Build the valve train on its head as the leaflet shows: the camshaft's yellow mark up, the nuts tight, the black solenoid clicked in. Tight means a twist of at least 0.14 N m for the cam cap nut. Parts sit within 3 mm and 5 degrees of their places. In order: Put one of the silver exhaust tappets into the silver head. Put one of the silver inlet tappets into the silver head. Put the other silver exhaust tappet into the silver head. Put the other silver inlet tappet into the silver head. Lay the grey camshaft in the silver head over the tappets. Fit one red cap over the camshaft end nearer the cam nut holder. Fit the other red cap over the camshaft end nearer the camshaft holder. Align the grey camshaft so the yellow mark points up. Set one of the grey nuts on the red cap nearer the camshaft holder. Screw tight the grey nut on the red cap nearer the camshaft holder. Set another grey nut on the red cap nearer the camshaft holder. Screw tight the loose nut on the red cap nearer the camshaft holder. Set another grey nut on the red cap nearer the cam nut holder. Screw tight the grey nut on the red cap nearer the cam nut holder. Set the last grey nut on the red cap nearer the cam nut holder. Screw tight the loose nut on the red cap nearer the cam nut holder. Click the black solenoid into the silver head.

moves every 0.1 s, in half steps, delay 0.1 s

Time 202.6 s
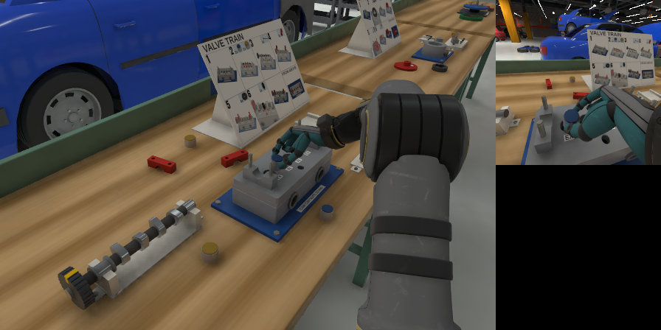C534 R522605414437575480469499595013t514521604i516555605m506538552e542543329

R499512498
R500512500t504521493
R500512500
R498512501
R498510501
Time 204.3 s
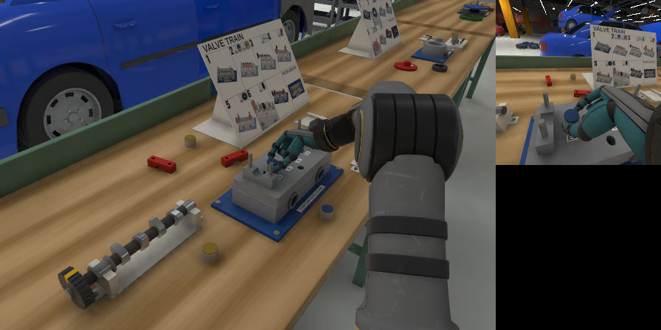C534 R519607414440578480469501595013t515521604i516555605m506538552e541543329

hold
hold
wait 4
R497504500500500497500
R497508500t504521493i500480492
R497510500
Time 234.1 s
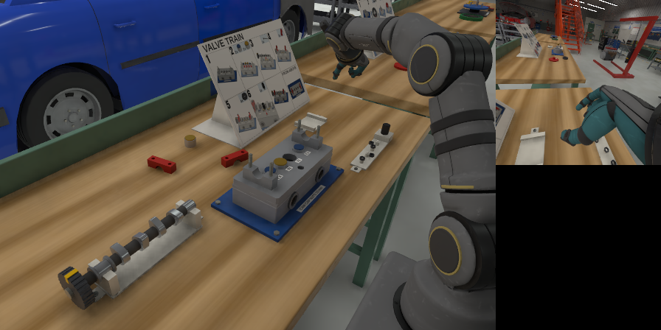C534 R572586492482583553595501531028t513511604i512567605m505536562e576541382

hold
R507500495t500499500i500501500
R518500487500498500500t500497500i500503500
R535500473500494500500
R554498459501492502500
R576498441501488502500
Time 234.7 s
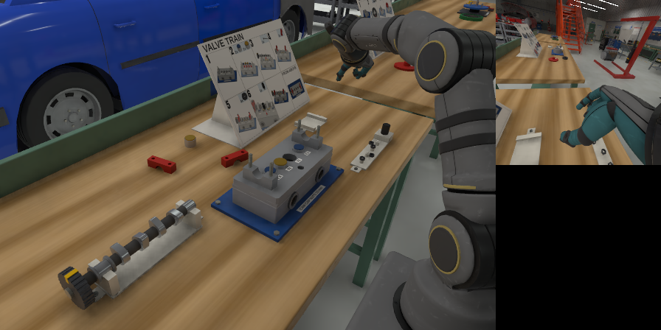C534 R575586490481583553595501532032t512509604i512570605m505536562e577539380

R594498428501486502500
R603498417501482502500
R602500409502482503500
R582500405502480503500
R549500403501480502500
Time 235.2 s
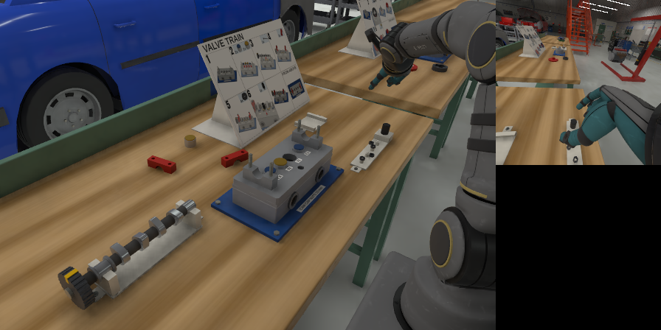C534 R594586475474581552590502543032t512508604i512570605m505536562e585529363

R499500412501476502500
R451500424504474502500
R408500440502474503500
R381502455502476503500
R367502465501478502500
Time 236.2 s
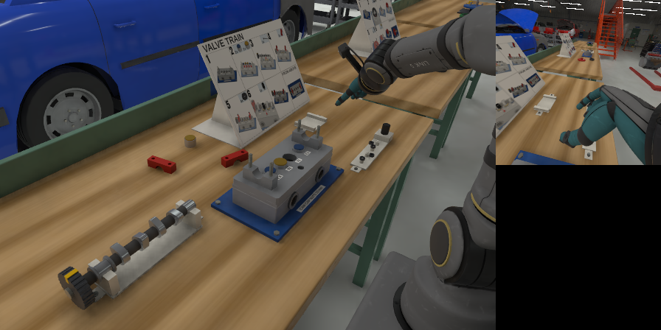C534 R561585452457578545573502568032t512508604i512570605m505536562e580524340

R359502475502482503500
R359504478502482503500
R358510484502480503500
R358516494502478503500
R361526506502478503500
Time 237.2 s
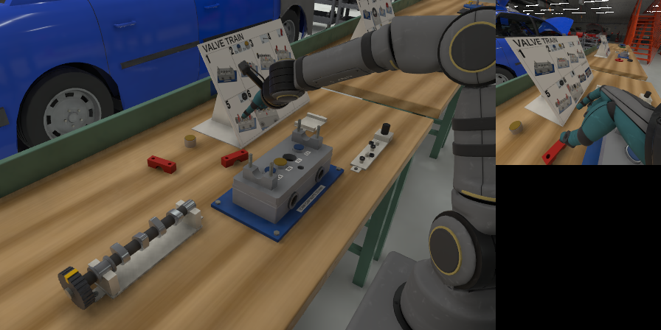C534 R505595451444576533553502585032t512508604i512570605m505536562e575529362

R400574574504482502500
R404576576504482502500
R407578576505482504500
R412576573505482504500
R424574562504484502500
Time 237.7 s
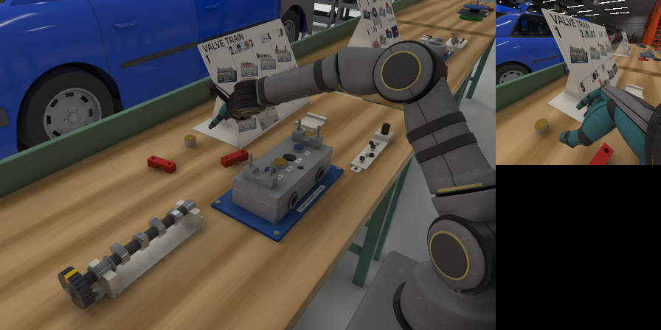C534 R484609465439574527541501591032t512508604i512570605m505536562e564546383

R441568547502486503500
R461554531
R477540519501494502500
hold
R496510505
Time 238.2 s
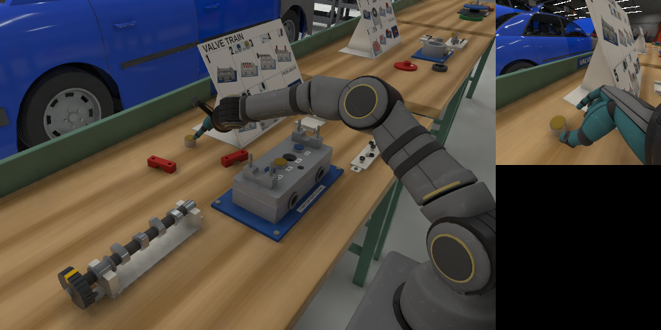C534 R474621473436573523534501594032t512508604i512570605m505536562e555562391

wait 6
R503498500
hold
hold
hold
R494504502
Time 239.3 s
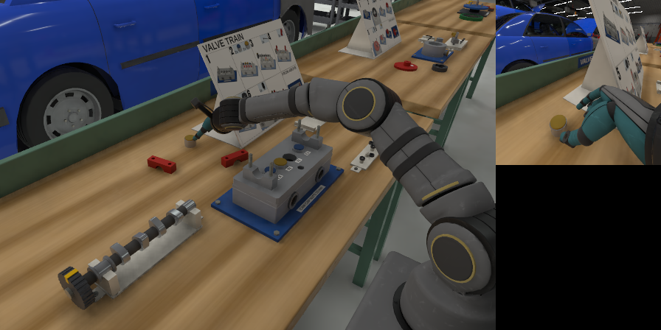C534 R474622473436573523534500594032t512508604i512570605m505536562e555564391

R486512505
R473522507501500502500
R465530510
R468532510
R476526507
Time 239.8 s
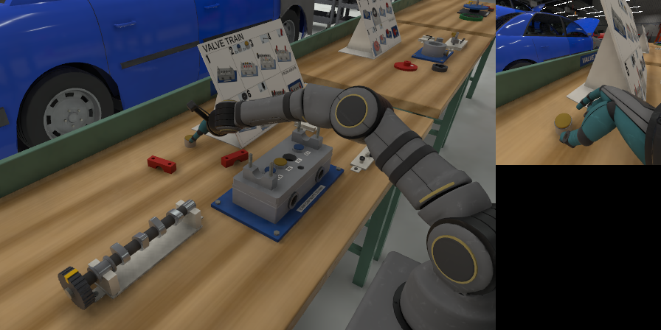C534 R470625474436573523534500594032t512508604i512570605m505536562e552568392

R486516505
hold
hold
hold
hold
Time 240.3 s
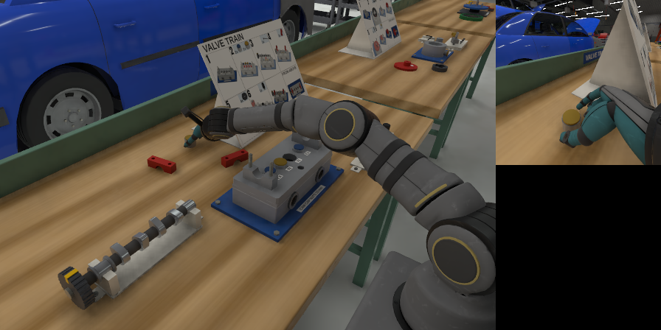C534 R467628475435573523534500594032t512508604i512570605m505536562e549574392

Rt500506500i500494500
Rt500512500i500489500
Rt500512500i500488500
Rt500511500i500488500
Rt500502500i500493500
Rt501506499i502492498m500500499
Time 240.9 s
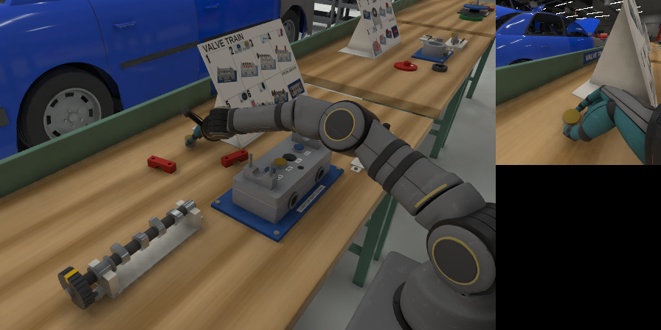C534 R467628475435573523534500594017t512519605i512560606m505536562e549574392

Rt502514496i503485495m500500497
Rt502521494i503481493
R500494500m500500497
R500484500t502523493i503479493m500500497
R504470499
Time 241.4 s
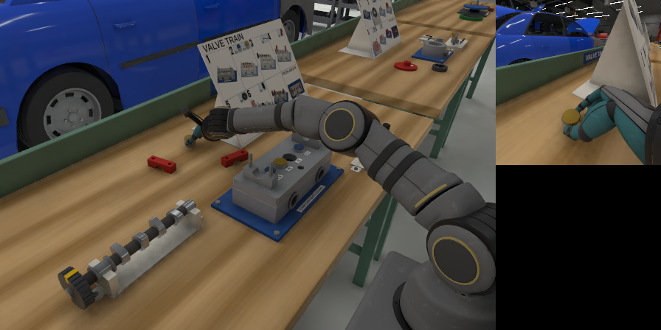C534 R467628475435573523534500594015t513519604i513558605m505537559e549574392

R509458496500498500500m500500497
R521452488500496500500
R534454476500490500500
R555454463500484500500m500500498
R576450448500478500500
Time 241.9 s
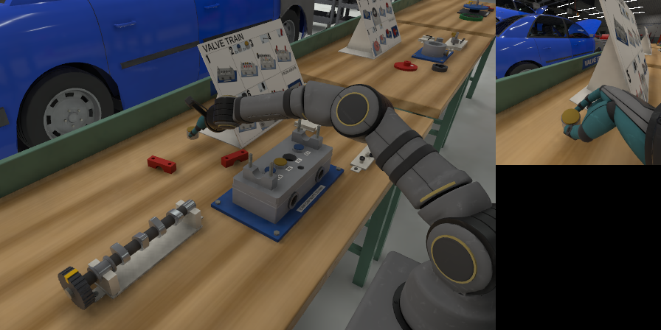C534 R470620473435572521531500595015t512519604i514558605m506537555e553566391

R592444436500476500500
R605442427499474498500m500501499
R609442422499470498500
R612446420499468498500
R614452419499468498500
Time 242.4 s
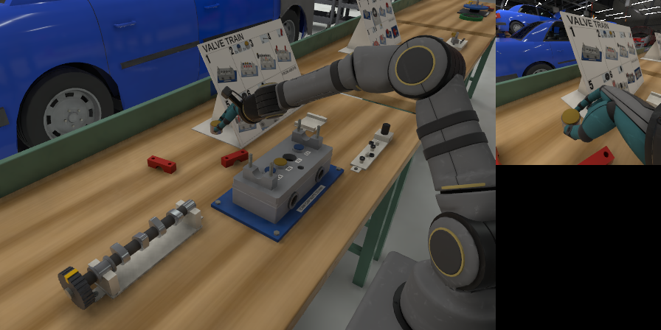C534 R489608460432572510514499599015t512520604i514558605m505537553e570544383

R617458416499470498500e552426394
R620468417497470500500
R621476418497472500500
R619488419497472500500t504522493
R615494423499472498500
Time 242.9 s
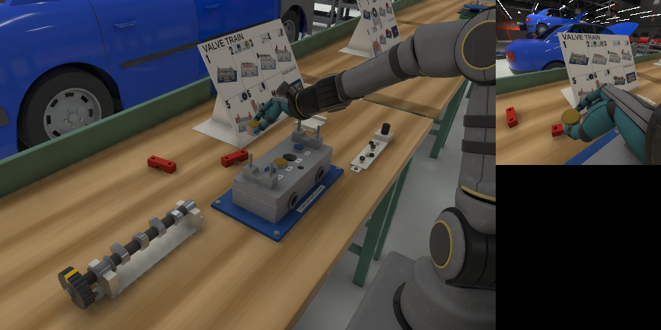C534 R513600443431573496494499600016t512520604i514558605m505538553e581529363

R600506433500474500500
R579520449500476500500
R553530467498480501500
R529534482498484501500
R513528493
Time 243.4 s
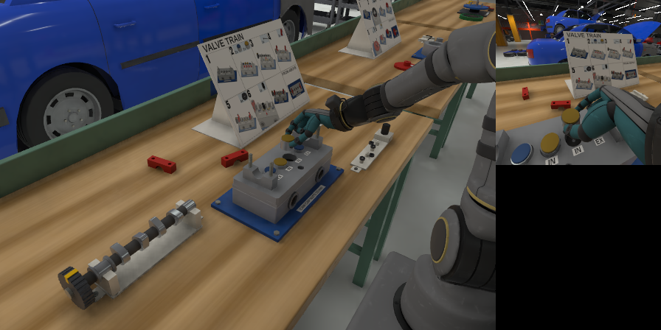C534 R530603432433573485478499597015t514520604i514558605m505538553e583525351

hold
hold
hold
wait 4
R501502502
R501506502499500498500
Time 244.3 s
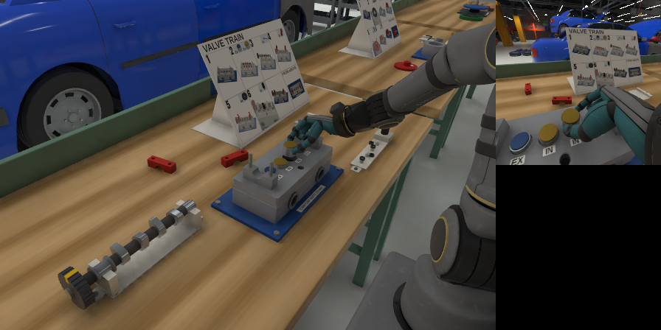C534 R531606431433573483475500597015t514520604i514558605m505538553e584526354

R501510502
R501512502
R501512502
R501514502498500501500
R500514503
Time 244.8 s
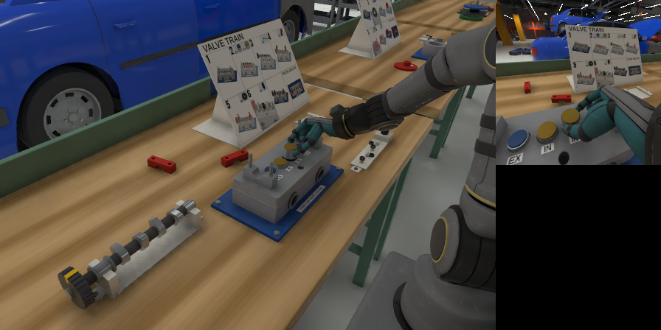C534 R532608431434573483475500597015t514520604i514558605m505538553e584526355

R500514503
R500514503
R500514500
R500512500
hold
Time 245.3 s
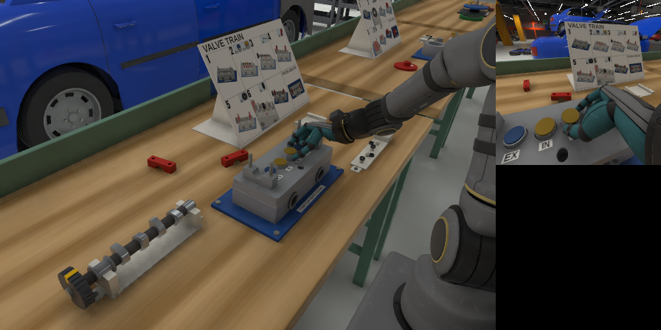C534 R532611431433572482475501597016t514520604i514558605m505538553e585527358

hold
hold
R498500501
hold
hold
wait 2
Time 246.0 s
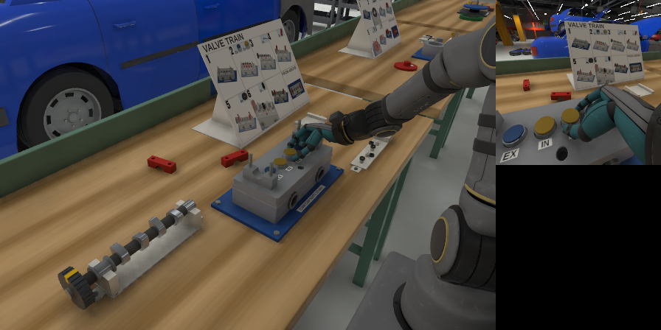C534 R532611431433572482475501597015t514520604i514558605m505538553e585527358

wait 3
Rt502520494i502480493
Rt500510498i500490498
Rt500499500i500500501
Ri500501500
Rt500499500i500502500
Rt500499500i500502500
Rt500498500i500504500
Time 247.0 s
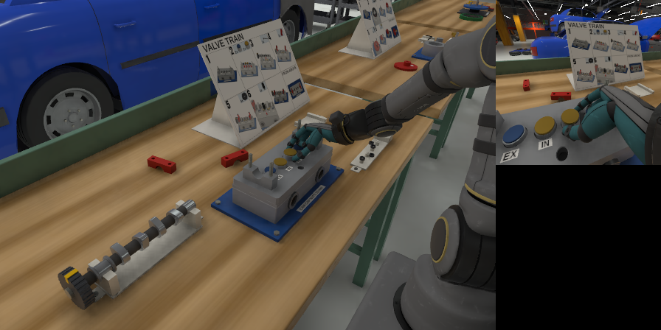C534 R532611431433572482475500597019t514517605i514559606m505538553e585527358

Rt500491500i500511500m500499504
Rt499489499i499514499m500499506
Rt499490499i499513499m500499506
Rt499497500i499509499m500500505
Ri498505499
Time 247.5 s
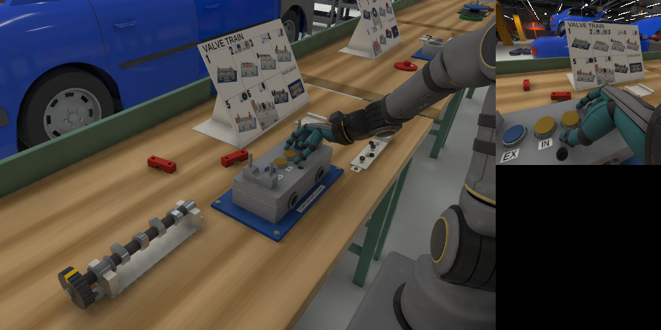C534 R532611431433572482475501597034t514508604i514572605m505536558e585527358

Rt499502500i499499500m500500503
Rt499509500i500490501m500500501
Rt500517499i501480500m500500498
Rt501523496i502475497
Rt500514497i501483497m500500497
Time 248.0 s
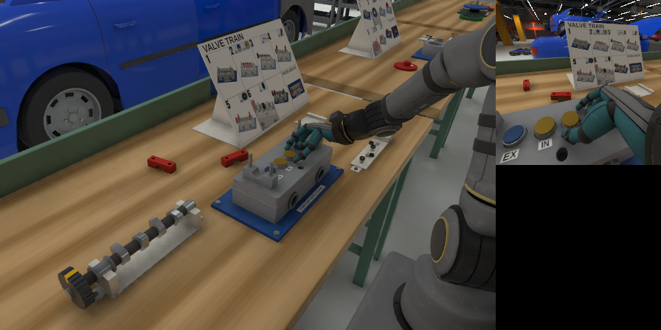C534 R532611431433572482475501597020t513517604i513563605m505536561e585527358

R498496501t500509499i500493499m500500497
R498490501t499500501i499502501
R498476501t499498501i499505501m500500498
R498458501i500504500m500501500
R498442501t500496500m500500505
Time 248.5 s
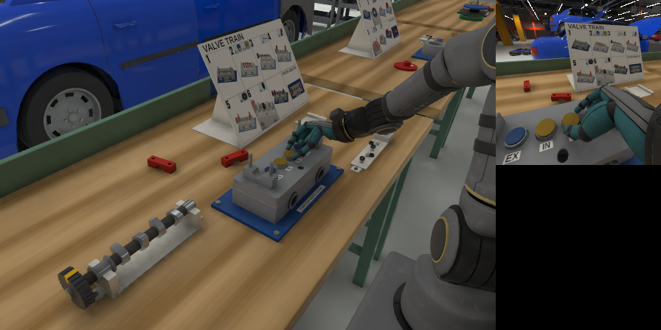C534 R532609431433572482475501597017t513519604i513561605m506536557e584527357

R500432500t500491500i500506500
R500438500t500491500i500508500
R498452501t500493500
R498470501i500503500
hold
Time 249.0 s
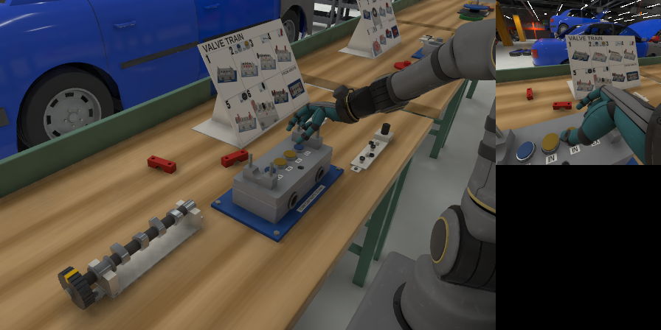C534 R532597431433572482475501597031t513510605i513570605m506536562e582525349

hold
hold
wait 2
Rt500497501i500503501m499500505
Rt500491501i502508501m499504520
Rt500485500i504514500m498524537
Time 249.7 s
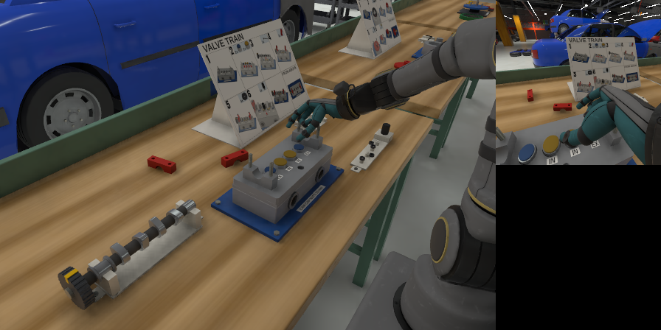C534 R531596431433572482475501597034t512507605i513572606m505536565e582525348

Rt500484498i505513499m498543537
Ri503509499m498549523
Ri502506499m501528508
Rm501516499
hold
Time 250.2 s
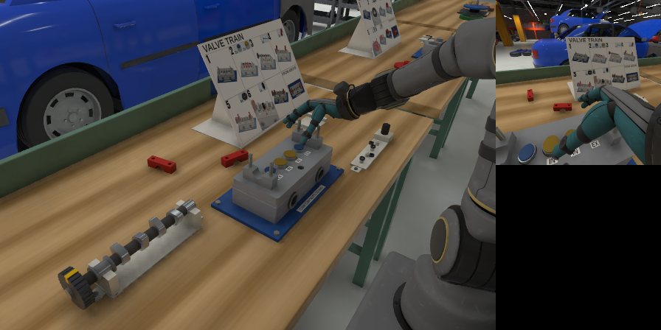C534 R531596431433572482475501597081t512490603i518588605m503584607e582525348

R501498502t500501500i499500500m500503499
R501492502i500499500
R501482502
R498464501
R498448501
